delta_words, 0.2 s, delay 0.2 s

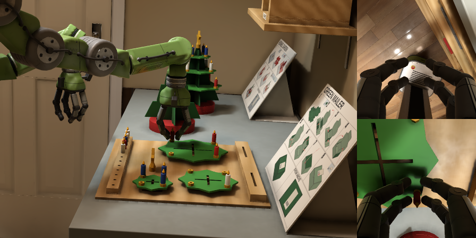R 11 521 1747, -1 100 0, -100 -1 0, 13, tips 18 -15 147, 18 14 147, -18 16 147, -18 -16 147. L -322 515 1857, -1 100 0, 79 1 -61, 26, tips 18 21 146, 18 -21 147, -18 -21 147, -18 21 147. Base. Camera 578, 1 26 97, 100 -6 0

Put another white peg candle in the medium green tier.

R left 4 up 27 near 8 open 10t500496500i500506500m500504500r500497500 L right 0 open 1t500499500i500500500m500500500r500500500 B500500500
